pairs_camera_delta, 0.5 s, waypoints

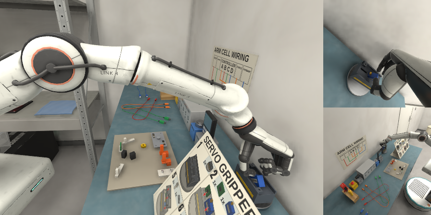R 323 229 526, 1 98 18, 100 -2 6, 12, tips 24 42 155, 25 90 157, 9 62 105, -14 57 93, -30 56 85. Base. Camera 518, 4 -90 -44

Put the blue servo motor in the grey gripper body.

position x=+0 y=+7 z=-6 rotation rx=-12.7 ry=-1.2 rz=-0.7 grip=-1 thumb thumb_x=+0 thumb_y=+0 thumb_z=+0 index index_x=-1 index_y=+0 index_z=+0 middle middle_x=+0 middle_y=+0 middle_z=+0 ring ring_x=+0 ring_y=+0 ring_z=+0 little little_x=+0 little_y=+0 little_z=+0 | base forward=+0 left=+0 turn_left=+0.0
